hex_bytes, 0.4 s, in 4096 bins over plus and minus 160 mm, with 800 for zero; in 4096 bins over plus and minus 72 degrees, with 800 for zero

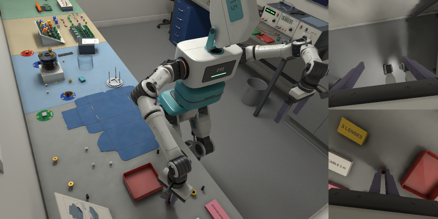R 130 925 447, 0 100 0, -77 0 64, 12. L 666 713 797, 0 100 0, -86 0 -50, 128. Base. Camera 948, 8 68 73, 99 -11 0

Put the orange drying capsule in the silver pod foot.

8008007407FF8007F2FFF800800800800800800000800800800
